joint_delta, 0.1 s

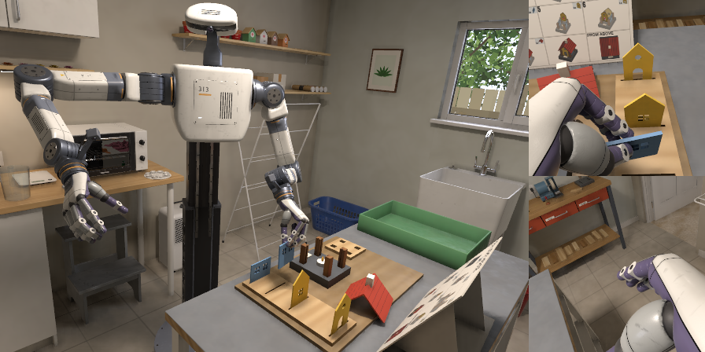R joints 96 75 -122 100 -119 5 -90, 599 -332 1170, 29 71 -64, 93 -37 0, 96, tips 15 -12 123, 21 106 124, 4 106 125, -13 107 122, -28 104 102. L joints 0 21 -26 116 -12 -70 88, 506 160 1011, 35 -37 -86, -73 -68 0, 1, tips 15 -36 125, 24 -50 126, 6 -53 125, -9 -40 63, -21 -39 57. Torso joints 927. Base. Camera 1392 -275 1515, -89 34 -29, 34 94 7

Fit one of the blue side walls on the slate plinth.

R499500501500499501501500t500500500i500500500m500500500r500500500 L487470521539433412550499t501496499i499503499m500502500r500500500l500500500 B500500500
